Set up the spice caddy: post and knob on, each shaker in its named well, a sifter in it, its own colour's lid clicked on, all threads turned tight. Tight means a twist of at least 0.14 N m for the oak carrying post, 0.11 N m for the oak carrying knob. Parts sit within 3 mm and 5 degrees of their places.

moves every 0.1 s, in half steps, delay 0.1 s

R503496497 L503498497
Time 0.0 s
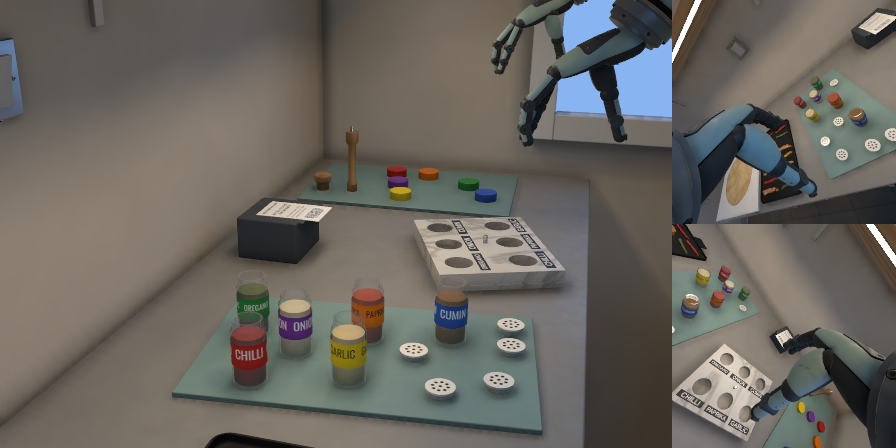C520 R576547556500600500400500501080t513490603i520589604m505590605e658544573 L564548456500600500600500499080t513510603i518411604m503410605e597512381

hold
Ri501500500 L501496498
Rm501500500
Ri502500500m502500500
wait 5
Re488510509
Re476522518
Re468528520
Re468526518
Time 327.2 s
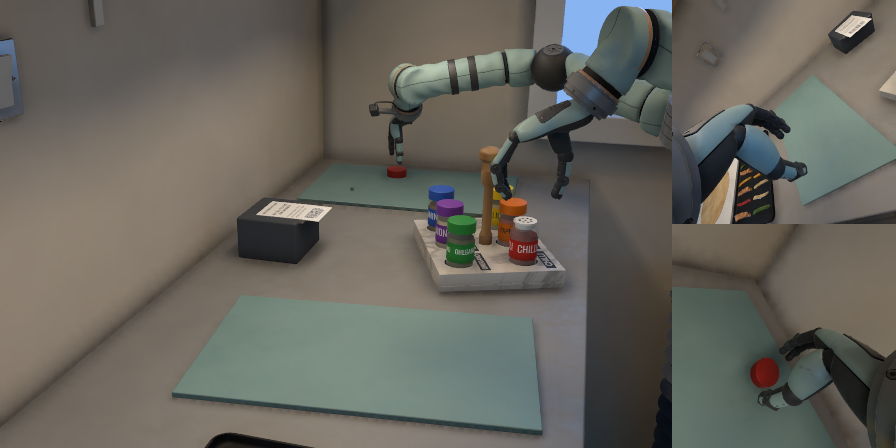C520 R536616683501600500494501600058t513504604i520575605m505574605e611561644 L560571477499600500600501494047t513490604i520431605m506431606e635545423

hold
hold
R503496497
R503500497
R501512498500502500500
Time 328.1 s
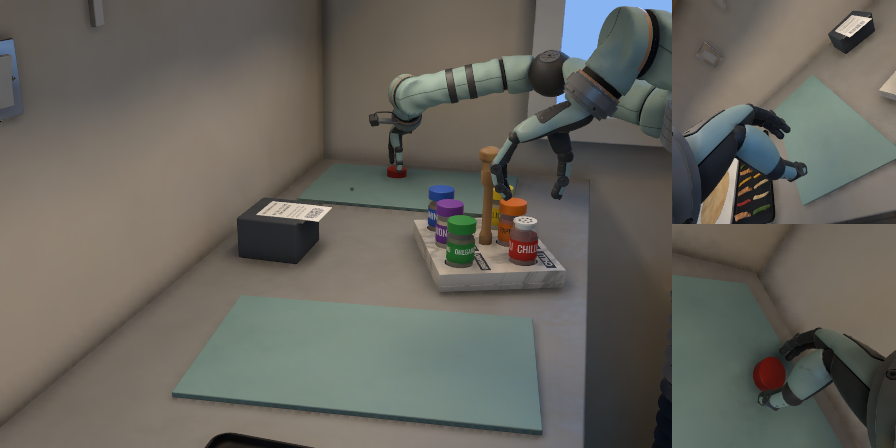C520 R536621684501600500495500600058t513504604i520575605m505574605e610564644 L560571477499600500600501494047t513490604i520431605m506431606e635545423

hold
hold
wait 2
Rt500507500i500494500m500494500
Rt500513500i500488500m500489500
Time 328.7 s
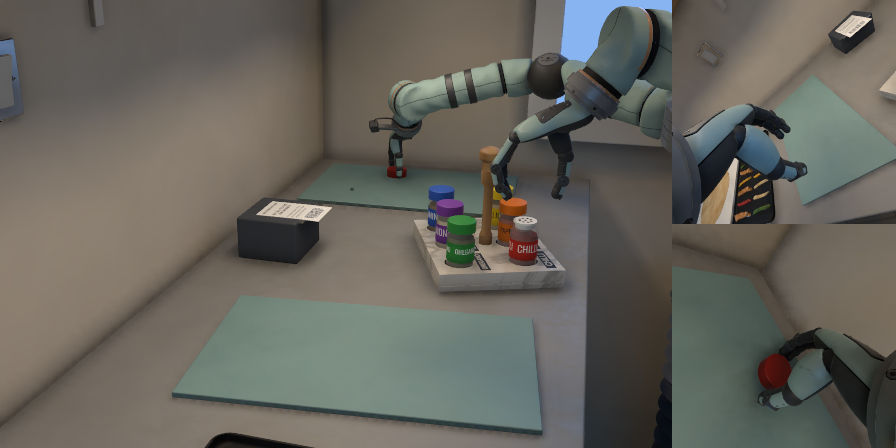C520 R536625684501600500495500600058t513504604i520575605m505574605e609565644 L560571477499600500600501494047t513490604i520431605m506431606e635545423

Rt500513500i500487500m500488500
Rt500508500
Rt500504500i499500500m500500499
Rt501511499i499498500m500498499
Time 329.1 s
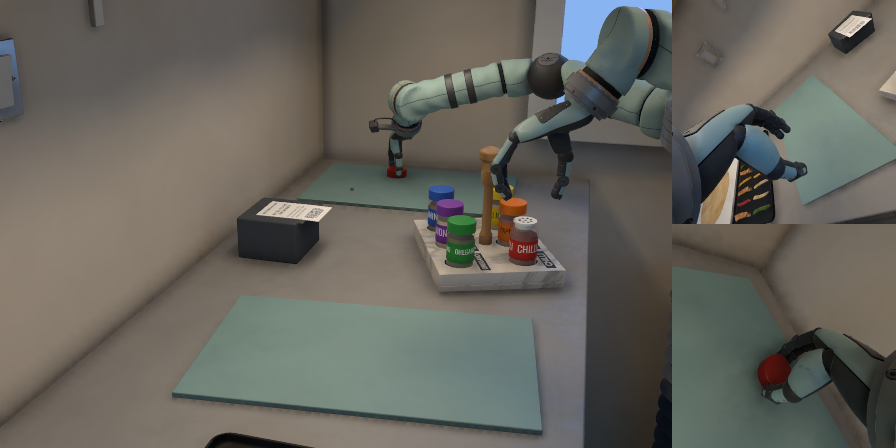C520 R536625684501600500495500600040t513512604i521565605m505565605e609565644 L560571477499600500600501494047t513490604i520431605m506431606e635545423

Rt501517497i499495499m500496498
Rm500494499
Rt501516497i499490499m500491499
hold
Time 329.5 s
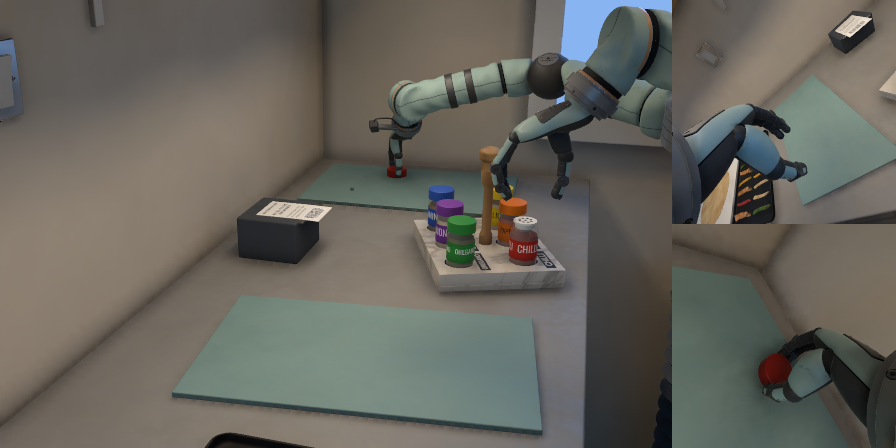C520 R536625684501600500495500600039t513514604i520566605m505566605e609565644 L560571477499600500600501494047t513490604i520431605m506431606e635545423

R503486497500498500500m500491498
R503470497500496500500
R504458483500490500500e509476502 Le497502503
R503452456500482500500
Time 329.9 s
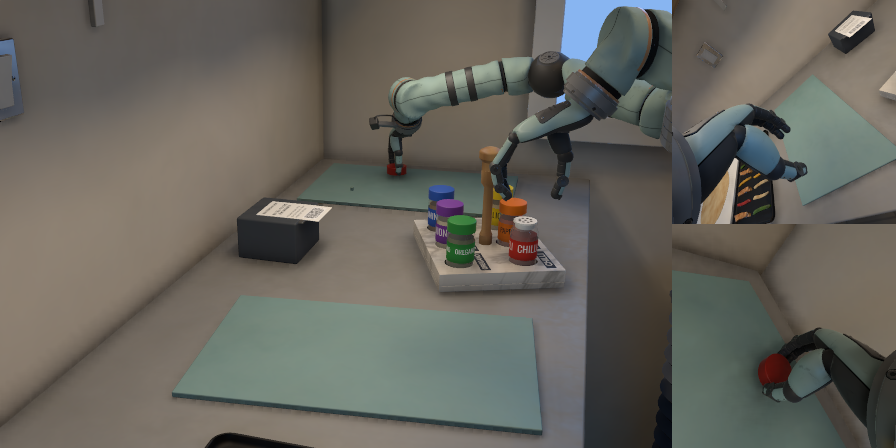C520 R536622684501600500493500600039t513514604i520566606m505565605e610564644 L560571477499600500600501494047t513490604i520431605m506431606e635545423

R503450429500476500500
R503452413500474500500
R502456401500474500500
R501460397500476500500
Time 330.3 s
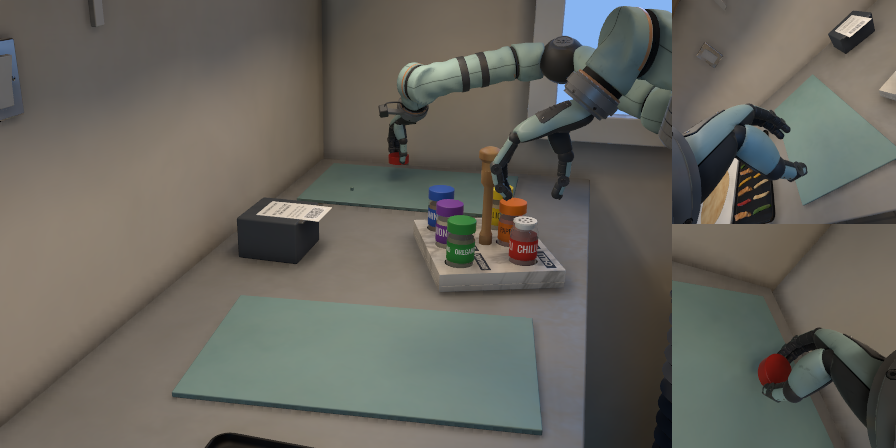C520 R536612671501600500477500597039t513514604i520566606m505565605e616557647 L560571477499600500600501494047t513490604i520431605m506431606e635545423

R500462395500478500500
R500464393498478499500
R502466392498480499500
R504468392500480500500e480480478
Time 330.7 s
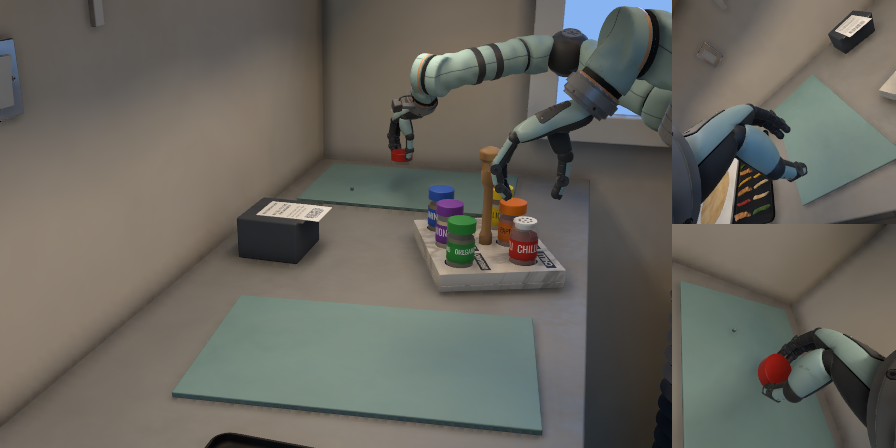C520 R536605648501600501460500592039t513514604i520565606m505565605e618553647 L560571477499600500600501494047t513490604i520431605m506431606e635545423

R504470392500478500500
R504470392500478498500
R504472394498480499500
R504472394498480500500
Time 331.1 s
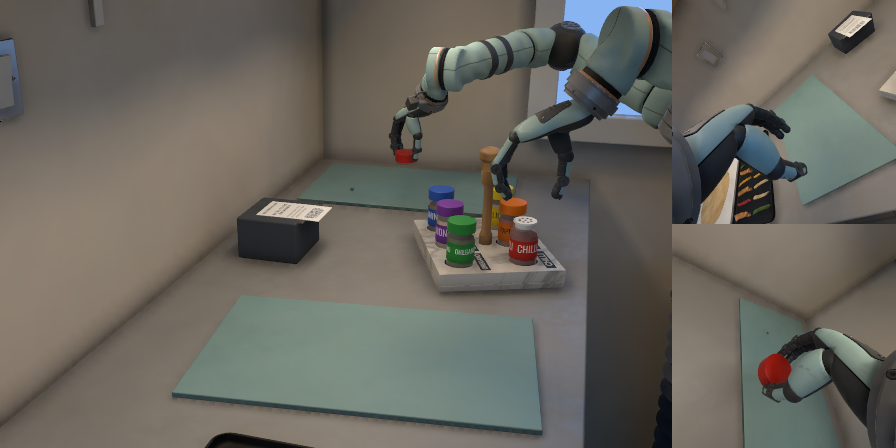C520 R536600628501600501448499585039t513514604i520565606m505565605e614549643 L560571477499600500600501494047t513490604i520431605m506431606e635545423

R506474393500480500500
R510474392500480500500
R510476392498480500500
R511478394498480499500
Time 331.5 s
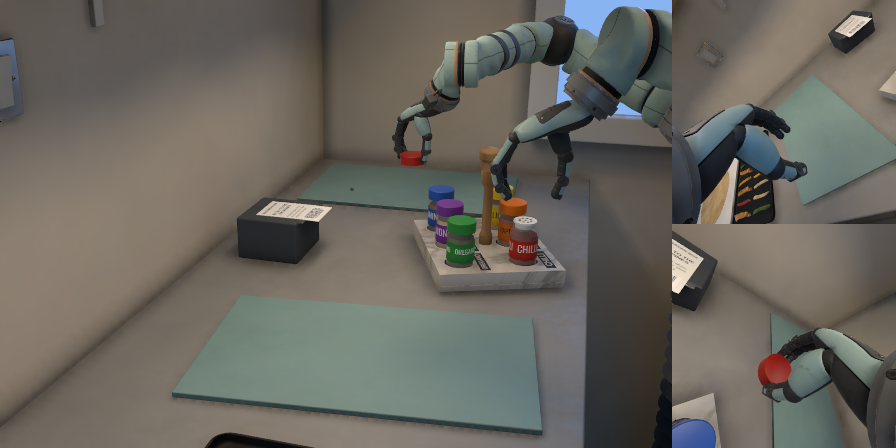C520 R537594601500600501434499575039t513514604i520565606m505565605e608546635 L560571477499600500600501494047t513490604i520431605m506431606e635545423

R513480394500480498500
R514482393500480500500
R519484394498480500500
R528488396498478500500
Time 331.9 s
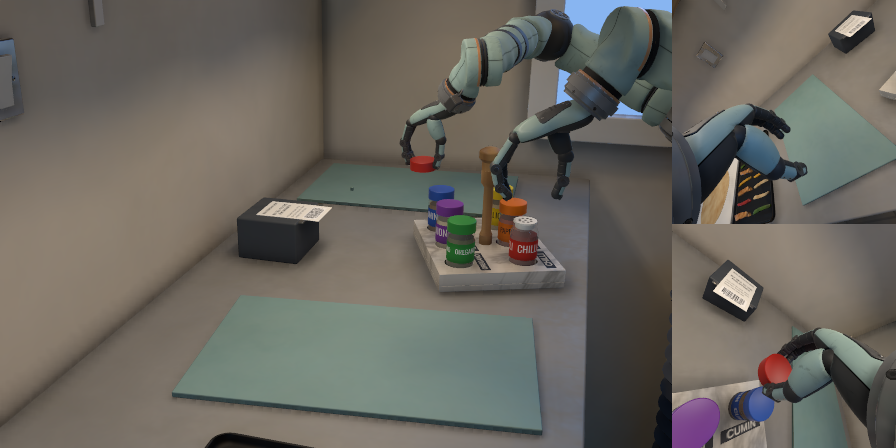C520 R539590578501600501423500564039t513514604i520565606m505565605e601542624 L560571477499600500600501494047t513490604i520431605m506431606e635545423

R540496403500476500500
R556504410500472500500
R571512422498472500500
R583518438498472500500
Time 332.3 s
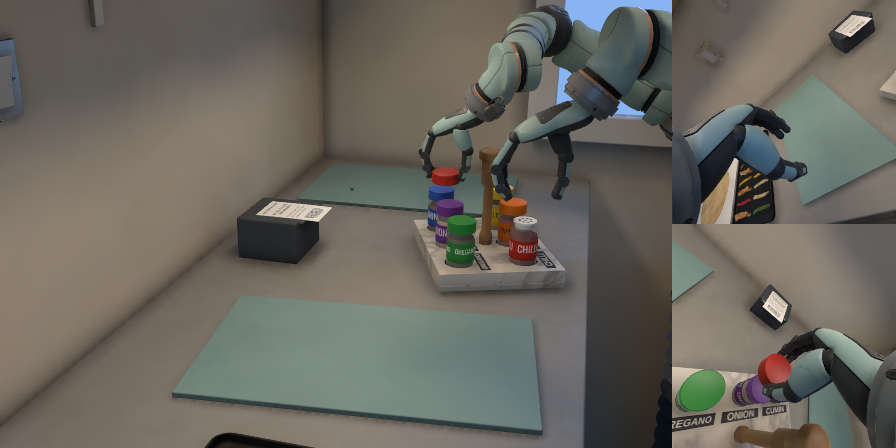C520 R546589558501600502414500551039t513514604i520565606m505565605e598539613 L560571477499600500600501494047t513490604i520431605m506431606e635545423

R590524455500472498500
R595530468500472498500
R586528482500476498500
R566522494500484498500
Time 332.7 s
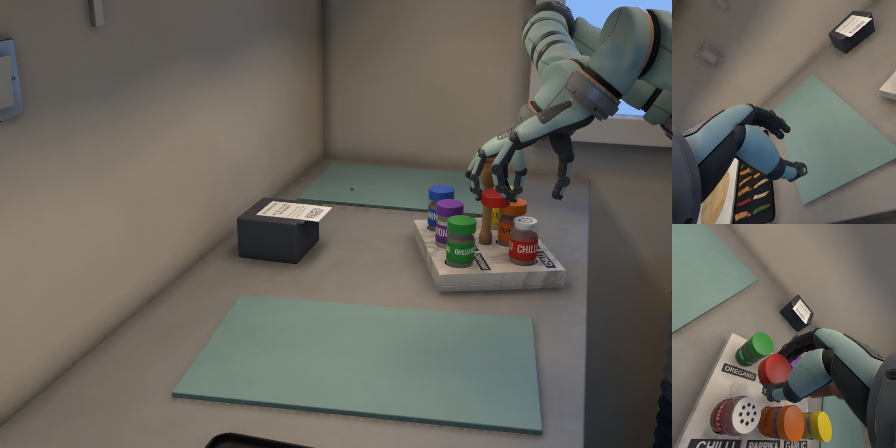C520 R567596545500600501404499529039t513514604i520565606m505565605e598537611 L560571477499600500600501494047t513490604i520431605m506431606e635545423

R541514498500490498500
hold
hold
R502498501
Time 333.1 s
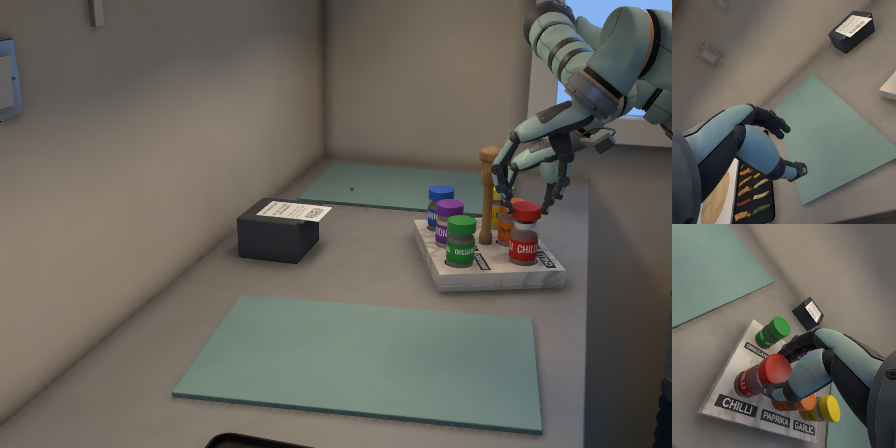C520 R576599544500600501402500520039t513514604i520565606m505565605e598537611 L560571477499600500600501494047t513490604i520431605m506431606e635545423

hold
R499500502498500492500
R491504506494500477500
R490508509493500471500
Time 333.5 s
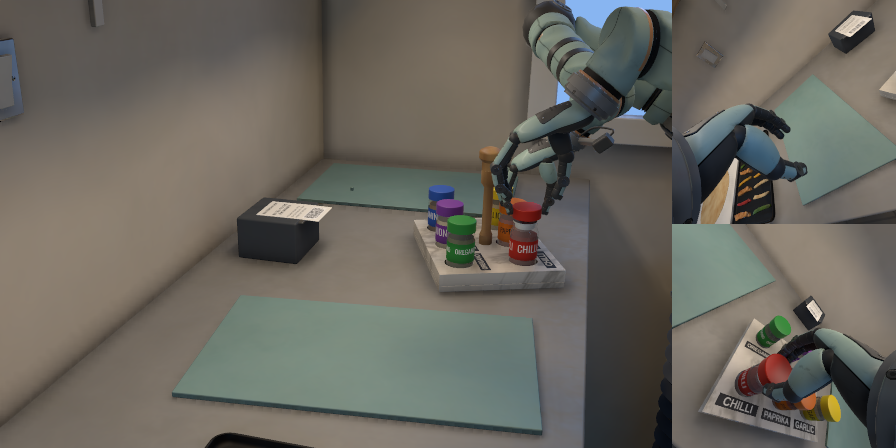C520 R576600544501600501402501520039t513514604i520565606m505565605e598538612 L560571477499600500600501494047t513490604i520431605m506431606e635545423

R493508506494500477500t500516497i500491498
R502506501
R510504498501500506500
R512502497505500519500
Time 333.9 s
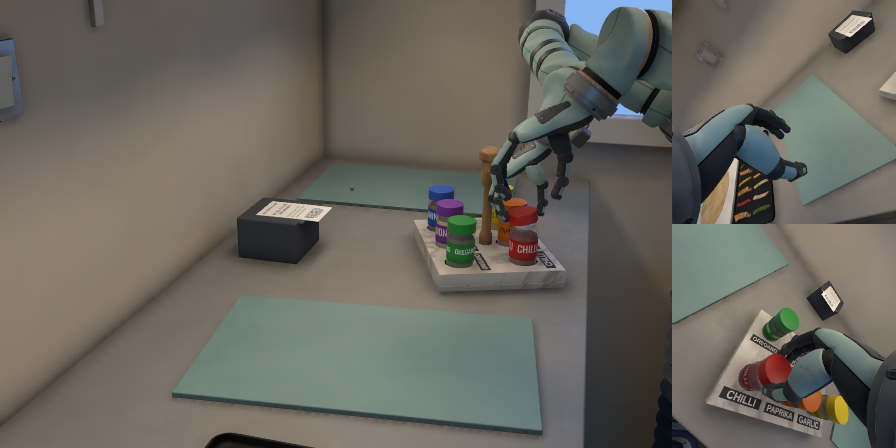C520 R575602545519598497404520520038t512514604i521565605m506565605e597541615 L560571477499600500600501494047t513490604i520431605m506431606e635545423

R512504499505500530500
R508504500505500528500
hold
hold
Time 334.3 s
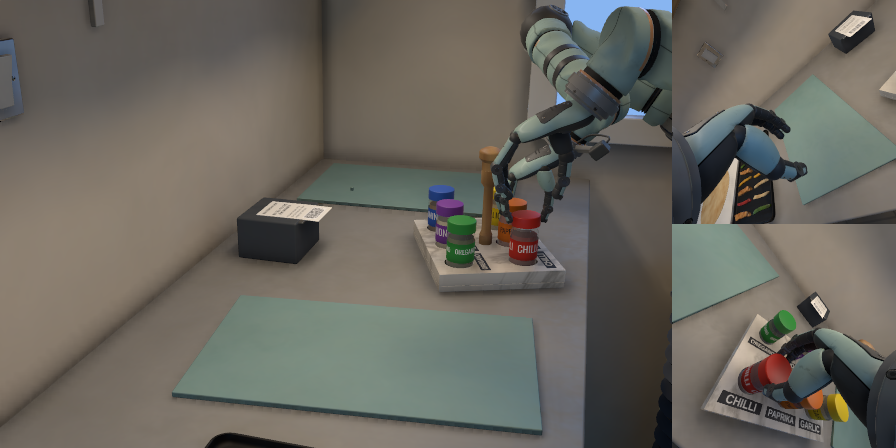C520 R576603544502600500402502520038t512514604i521565605m506565605e597539612 L560571476499600500600501494047t513490604i520431605m506431606e635545423

hold
hold
hold
R502498501
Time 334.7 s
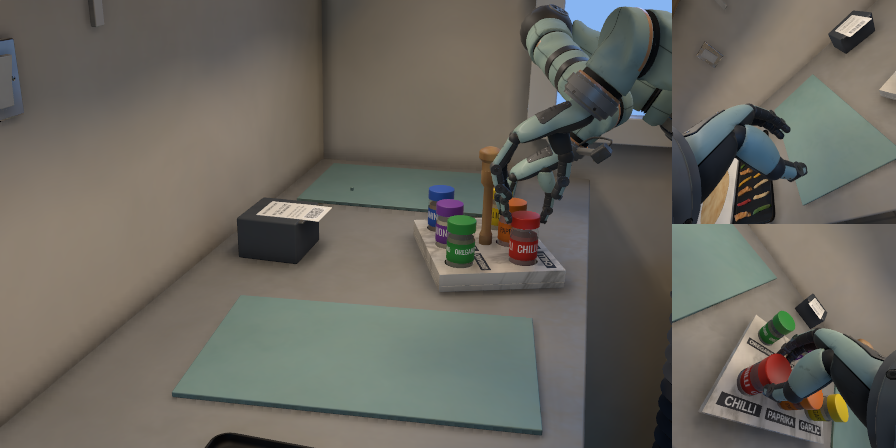C520 R576603544501600501402501520038t512514604i521565605m506565605e597539612 L560571477499600500600501494047t513490604i520431605m506431606e635545423

R501498504t502517497m499492498
hold
R502498501500500502500
hold
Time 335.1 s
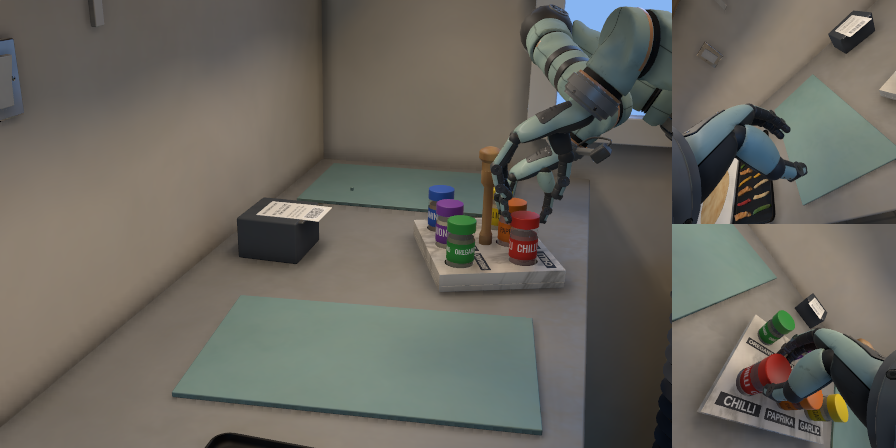C520 R576604545501600501402501520038t512514604i521565605m505565605e597539612 L560571477499600500600501494047t513490604i520431605m506431606e635545423

Rt502521495i498489498m500490497
R500504502t504534489i497483496m500484495
R500510502t505541483i497479494m499480493
R500516502
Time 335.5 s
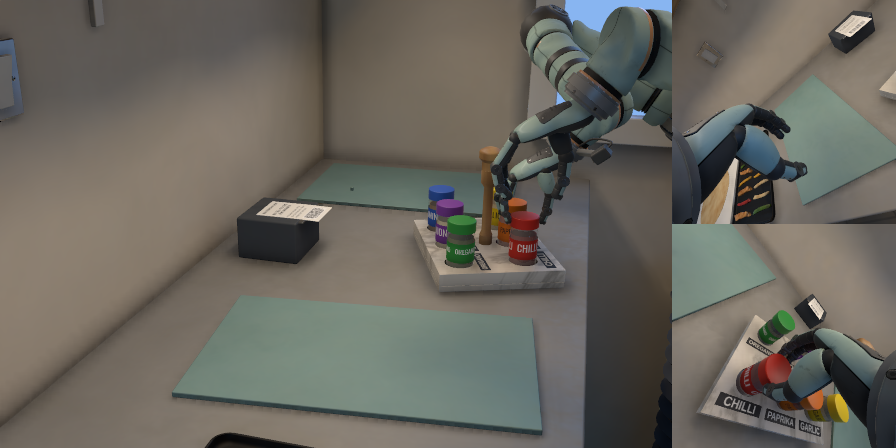C520 R576604545500600501402500520038t513514604i520565605m505565605e597539612 L560571477499600500600501494047t513490604i520431605m506431606e635545423

R500522502t504542482i498478494m499480493
R500526502
R499528504
hold
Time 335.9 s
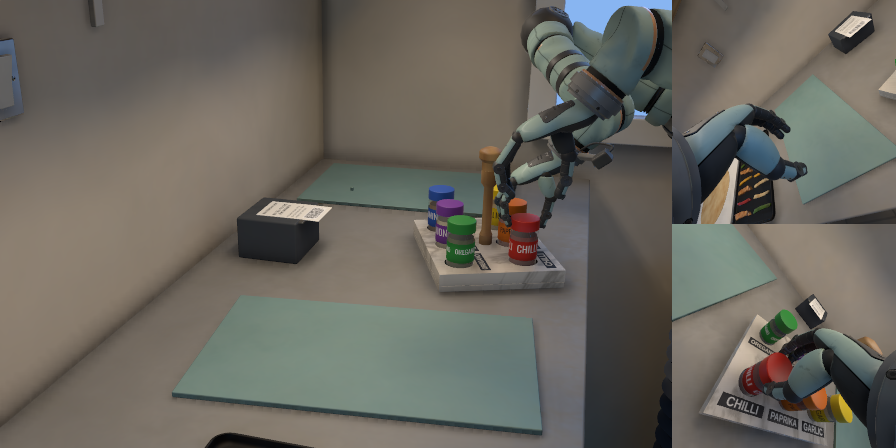C520 R576605544499600501402499520037t513515604i520565605m504564604e596541611 L561571476498600500600502494047t513490604i520431605m506431606e635545423

hold
hold
R501508504501502498500t502523495i499489499m501490498
R501500504t501500500i500499500m500499500
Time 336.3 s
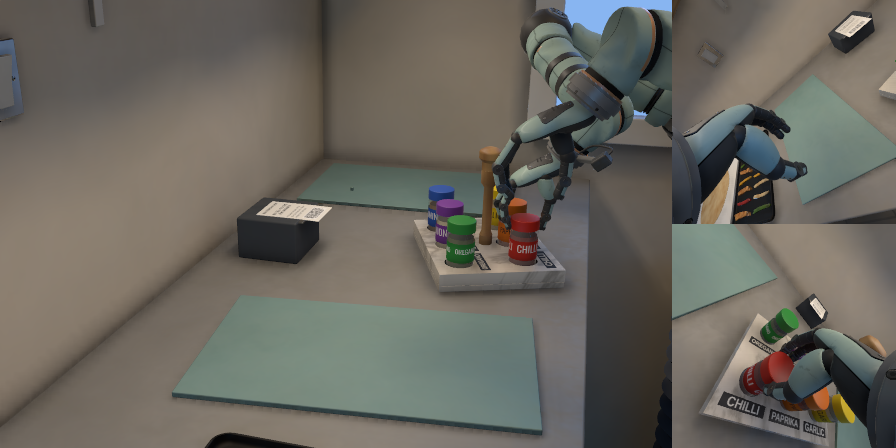C520 R576606544499600501402499520036t512514604i521564605m503563604e596541611 L560571476499600500600501494047t513490604i520431605m506431606e634546423

R501500504500502498500t500499500i500501500m500501500
R501498504t500499500i500502500m499502500
R502482501t500500499i500503500m500502500
R504464499t500499500i500503500m500503500
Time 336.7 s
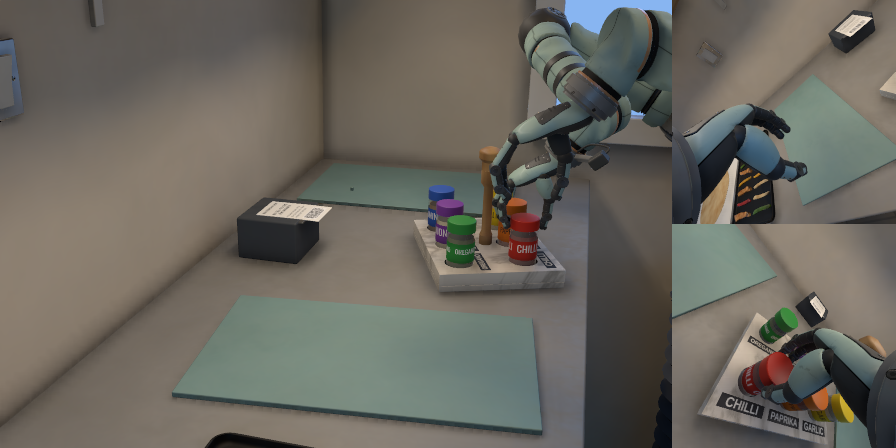C520 R576606545500600501402500521042t513511605i521566605m503565604e596540611 L560571476499600500600501494047t513490604i520431605m506431606e635545423

R510456489t500492499i500508500m501509500
R515452476500498500500t500491500i499508500m501509501
R522442455500496500500t500495500i499505500m501506501
R531434441500496500500i499501500m501502501
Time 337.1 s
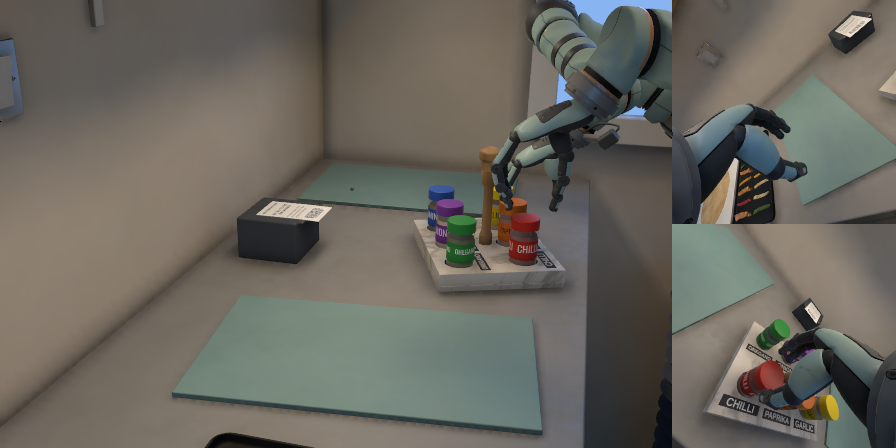C520 R577598542500600501402500521054t513506604i521573605m504572604e598535610 L560571477499600500600501494047t513490604i520431605m506431606e635545423

R539438434t500501500
R543446434500500500500
R538458445500502500500
R528472462
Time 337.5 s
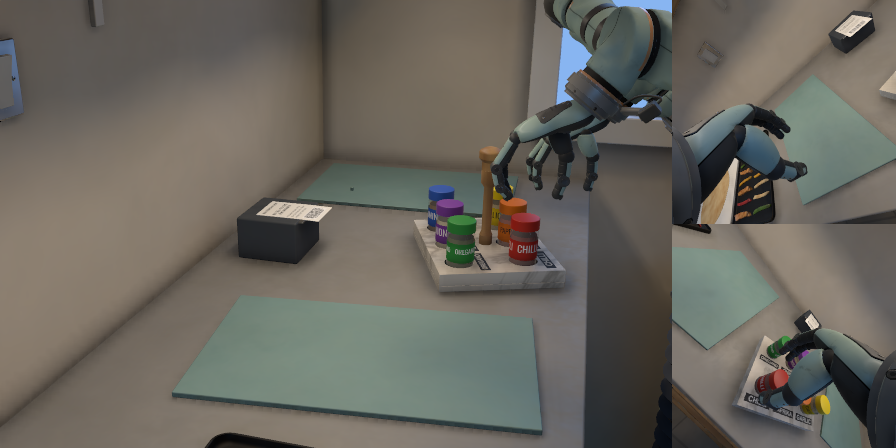C520 R586584527500600501402500520057t512504604i520574605m505574605e602525596 L560571476499600500600501494047t513490604i520431605m506431606e635545423

R514486482
hold
hold
hold
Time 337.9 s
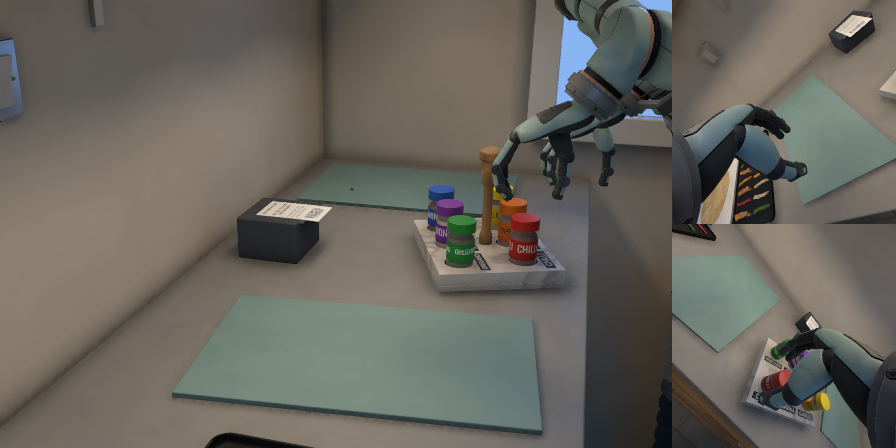C520 R588581523500600501402500520057t512504604i520574605m505574605e605521591 L560571476499600500600501494047t513490604i520431605m506431606e635545423

hold
hold
hold
hold
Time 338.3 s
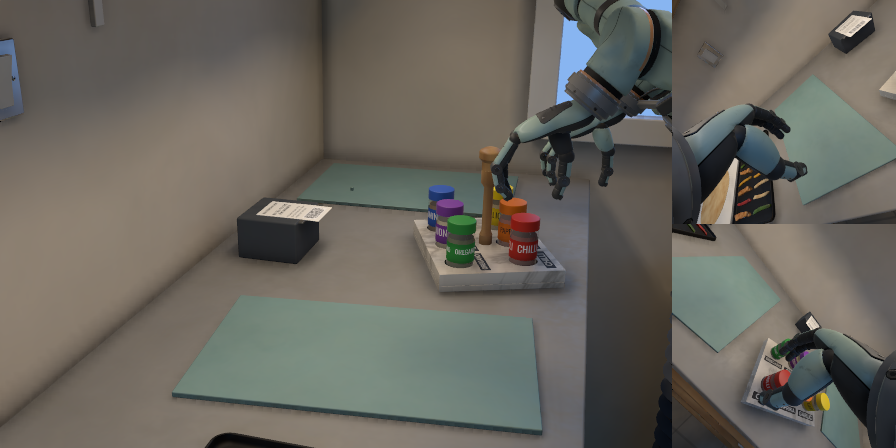C520 R588581523500600501402500520057t512504604i520574605m505574605e605521591 L560571476499600500600501494047t513490604i520431605m506431606e635545423

hold
hold
hold
hold
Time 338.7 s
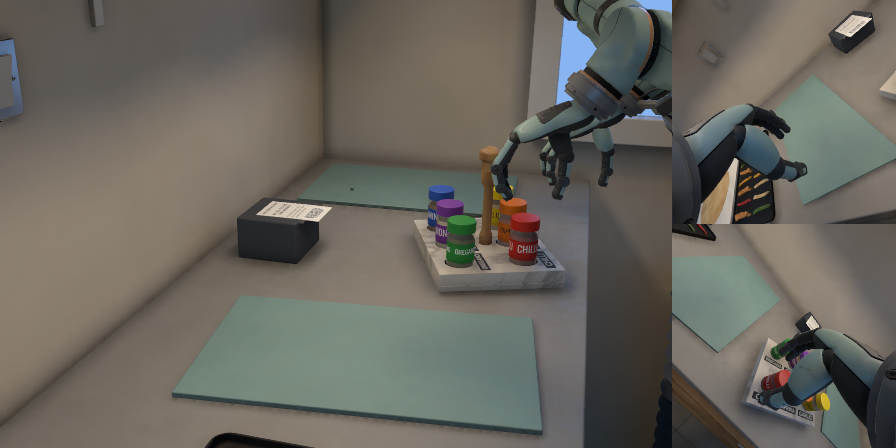C520 R588581523500600501402500520057t512504604i520574605m505574605e605521591 L560571476499600500600501494047t513490604i520431605m506431606e635545423

done
